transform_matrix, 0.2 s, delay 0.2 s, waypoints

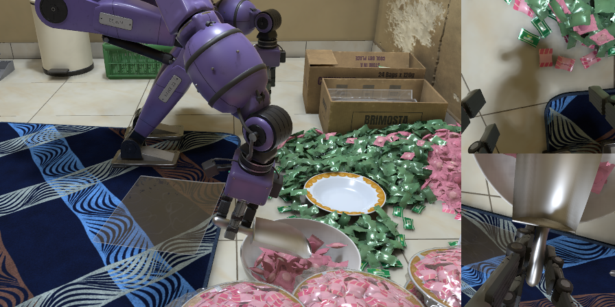R 279 -659 163, -25 15 -96, -14 -98 -12, 20. L 400 100 165, 0 0 -100, 0 -100 0, 128. Camera 276 -1444 745, 0 88 -47, 100 0 0
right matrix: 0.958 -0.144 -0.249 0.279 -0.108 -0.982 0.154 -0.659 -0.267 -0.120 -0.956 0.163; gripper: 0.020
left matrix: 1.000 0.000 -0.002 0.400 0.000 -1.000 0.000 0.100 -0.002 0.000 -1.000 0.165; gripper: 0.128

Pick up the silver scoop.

right matrix: 0.948 -0.181 -0.261 0.283 -0.124 -0.967 0.221 -0.661 -0.293 -0.177 -0.940 0.132; gripper: 0.042
left matrix: 1.000 0.000 0.000 0.400 0.000 -1.000 0.000 0.100 0.000 0.000 -1.000 0.165
